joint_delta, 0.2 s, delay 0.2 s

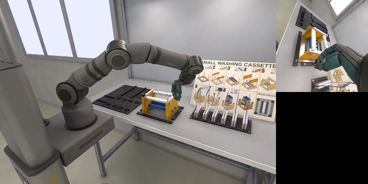R joints 69 51 27 64 16 78 -108, 418 -329 141, 1 -1 -100, 60 80 0, 20, tips 14 24 106, 18 56 105, 4 56 105. Torso joints 570. Base. Camera -281 -596 502, 74 54 -40, 56 -82 -8

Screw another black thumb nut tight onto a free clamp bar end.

R457504530475422644349485t500516496i499493498m500493498 B500500500
